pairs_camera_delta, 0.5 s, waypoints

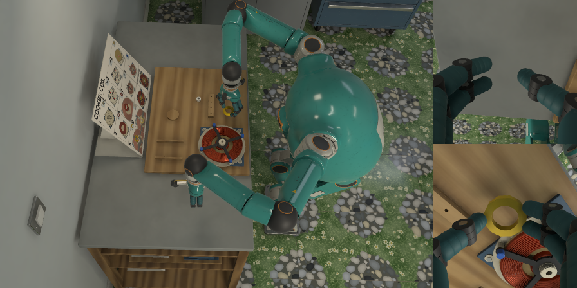R 51 -146 1792, -3 52 86, 77 56 -31, 36, tips 0 -28 145, 12 26 147, -12 26 146. L -71 185 1525, -4 51 86, -4 -86 51, 26, tips 0 22 145, 12 -21 146, -12 -21 146. Base. Camera 1552, 4 -51 -86

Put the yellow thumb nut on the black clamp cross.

R: position x=-16 y=+67 z=-41 rotation rx=+1.1 ry=-21.7 rz=-35.2 grip=-15 thumb thumb_x=+0 thumb_y=+12 thumb_z=-4 index index_x=+0 index_y=-9 index_z=-2 middle middle_x=+0 middle_y=-10 middle_z=-2 | L: position x=+0 y=+0 z=-1 grip=-1 thumb thumb_x=+0 thumb_y=+0 thumb_z=+0 index index_x=+0 index_y=+0 index_z=+0 middle middle_x=+0 middle_y=+0 middle_z=+0 | base forward=+0 left=+0 turn_left=+0.0
